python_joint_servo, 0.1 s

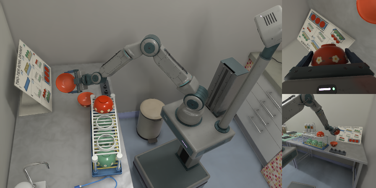R joints 56 49 24 94 24 -27 89, 632 -486 998, 65 -60 -47, 11 68 -72, 107. Torso joints 565. Base. Camera 845 584 2047, -40 -56 -72, -87 47 11
arm.servo_j([0.983, 0.859, 0.422, 1.642, 0.415, -0.463, 1.546])
arm.gripper.move(0.107)
torso.move(0.565)
base.move(0.000, 0.000, 0.000)

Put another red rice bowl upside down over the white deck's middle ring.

arm.servo_j([0.814, 0.716, 0.272, 1.775, 0.494, -0.526, 1.346])
arm.gripper.move(0.098)
